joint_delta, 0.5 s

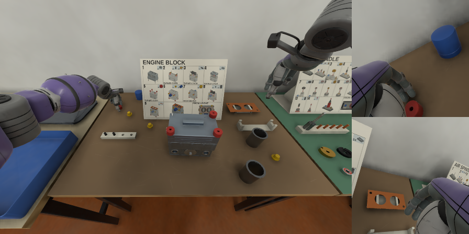R joints 150 65 -109 112 68 -86 78, 531 -323 1044, 0 0 -100, 84 -54 0, 38, tips 15 20 124, 24 73 125, 6 73 125, -10 40 66. L joints 110 35 -101 47 71 -42 40, 721 337 816, 0 0 -100, -97 -26 0, 44, tips 15 -17 124, 23 -76 126, 7 -77 125, -10 -40 66. Torso joints 383. Base. Head 0 45. Camera 182 0 1264, 71 0 -71, 0 -100 0

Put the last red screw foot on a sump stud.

R500500500500500500500501t500499500i500500500m500500500r500500499 L500500500501499500501488t500494500i500508500m500507500r500500500 B500500500 E500500
